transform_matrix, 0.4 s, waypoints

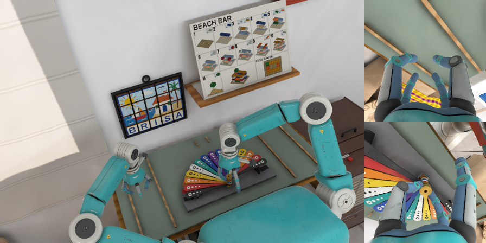R 345 -11 92, -2 3 -100, 0 100 3, 17, tips 0 -15 123, 76 0 122, 0 16 123, -75 0 122. L 449 335 85, 0 0 -100, -3 -100 0, 45, tips 0 29 123, 30 0 123, 0 -29 123, -29 0 123. Base. Camera -361 352 1061, 73 -21 -64, -36 -93 -11
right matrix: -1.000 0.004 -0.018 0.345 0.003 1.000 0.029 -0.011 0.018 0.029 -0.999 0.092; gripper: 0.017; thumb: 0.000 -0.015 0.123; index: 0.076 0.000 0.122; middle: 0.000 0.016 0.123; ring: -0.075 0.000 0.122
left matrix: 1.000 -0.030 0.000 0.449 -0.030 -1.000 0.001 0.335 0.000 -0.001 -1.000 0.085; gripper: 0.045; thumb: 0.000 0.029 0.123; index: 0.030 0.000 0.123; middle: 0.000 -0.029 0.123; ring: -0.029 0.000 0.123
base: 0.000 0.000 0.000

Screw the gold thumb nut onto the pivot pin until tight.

right matrix: -1.000 0.000 -0.019 0.345 0.000 1.000 0.029 -0.010 0.019 0.029 -0.999 0.090; gripper: 0.111; thumb: 0.000 -0.067 0.125; index: 0.073 0.000 0.123; middle: 0.000 0.065 0.126; ring: -0.073 0.000 0.123
left matrix: 1.000 -0.030 0.000 0.449 -0.030 -1.000 0.001 0.336 0.000 -0.001 -1.000 0.085
